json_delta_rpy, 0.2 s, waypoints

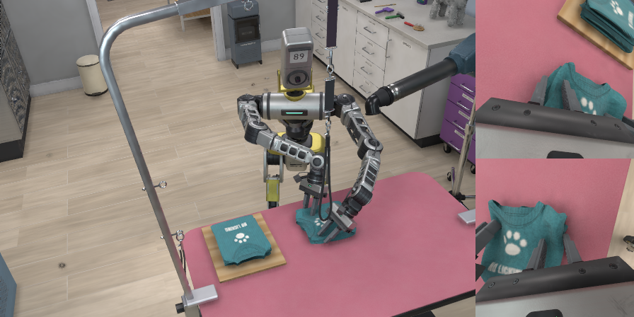R 537 75 920, 40 -17 -90, -68 -71 -17, 33. L 680 134 921, 33 -63 -71, -77 -61 19, 28. Base. Camera 1981 96 2189, -81 -16 -57, -14 99 -8

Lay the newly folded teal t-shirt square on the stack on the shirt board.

{"right": {"position": {"x": 1.4, "y": 2.0, "z": -1.6}, "rotation": {"roll": 0.6, "pitch": -0.3, "yaw": 0.0}, "grip": 0.26}, "left": {"position": {"x": -1.3, "y": -1.3, "z": -0.8}, "rotation": {"roll": 0.1, "pitch": -0.1, "yaw": 0.0}, "grip": 0.23}}
